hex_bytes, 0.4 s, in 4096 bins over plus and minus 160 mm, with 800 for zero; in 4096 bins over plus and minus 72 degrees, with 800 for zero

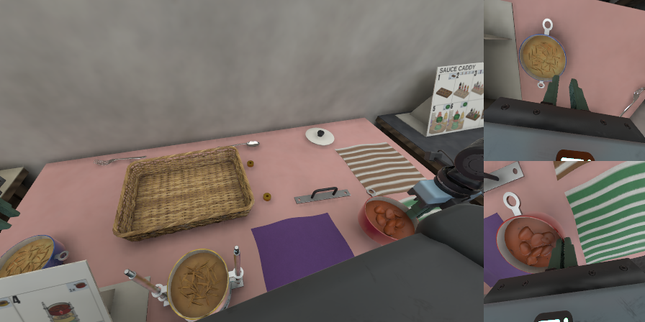R 459 460 252, 0 100 1, 99 0 11, 3. L -559 421 216, -1 100 0, -16 0 99, 21. Base. Head -18 46. Camera 1368, 0 72 70, 100 0 0

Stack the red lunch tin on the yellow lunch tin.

84370F5CB8177F67BEFF4800800800800800800CE5800800800800800
